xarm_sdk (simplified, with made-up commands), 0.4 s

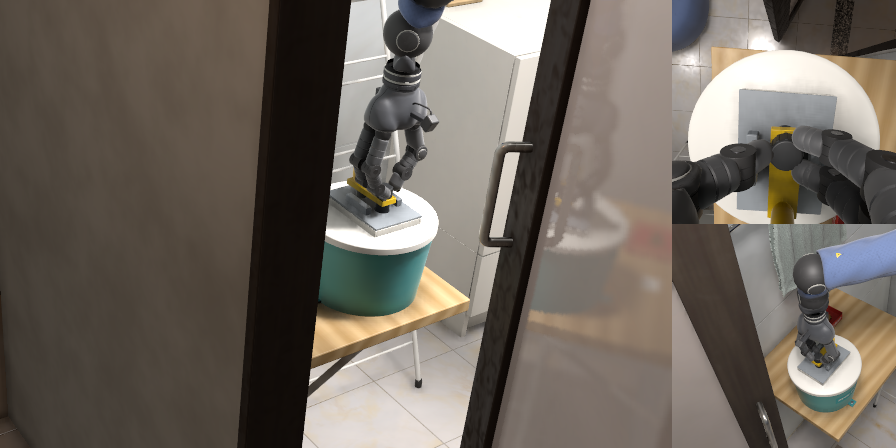R 773 -270 218, 0 0 -100, 98 19 0, 14, tips 0 -20 176, 15 16 177, -15 18 177. Base. Camera 1647 1128 1083, -42 -75 -50, -89 44 10
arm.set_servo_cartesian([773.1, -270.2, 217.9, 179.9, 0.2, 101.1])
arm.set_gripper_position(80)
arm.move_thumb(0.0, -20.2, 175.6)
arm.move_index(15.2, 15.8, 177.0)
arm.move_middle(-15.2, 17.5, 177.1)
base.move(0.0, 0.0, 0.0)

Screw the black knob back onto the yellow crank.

arm.set_servo_cartesian([773.9, -270.7, 225.9, 179.9, 0.2, 101.4])
arm.set_gripper_position(110)
arm.move_thumb(0.0, -23.7, 175.5)
arm.move_index(15.2, 19.3, 177.0)
arm.move_middle(-15.2, 20.9, 177.1)
base.move(-0.1, -0.1, 0.0)
